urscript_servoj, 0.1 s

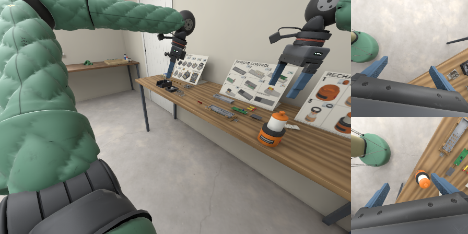R joints 110 23 -81 100 -65 98 -41, 662 73 284, -5 9 -99, 84 53 0, 110. L joints -12 124 23 110 116 -103 -22, 589 526 277, -20 26 -94, 77 64 1, 110. Torso joints 446. Base. Camera 127 65 426, 62 57 -54, 67 -74 0
servoj([1.9217, 0.4052, -1.4209, 1.7443, -1.1347, 1.7063, -0.7197]) # right
rq_move(0) # right
servoj([-0.2114, 2.1612, 0.4006, 1.9177, 2.0213, -1.8063, -0.3820]) # left
rq_move(0) # left
set_torso([0.446])
set_base([0.000, 0.000, 0.0000])

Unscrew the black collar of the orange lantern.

servoj([1.9435, 0.4372, -1.4701, 1.7692, -1.1518, 1.5978, -0.3036]) # right
servoj([-0.2862, 2.2617, 0.4921, 2.0002, 1.9280, -1.7876, -0.6345]) # left
set_base([0.000, 0.000, -0.0003])
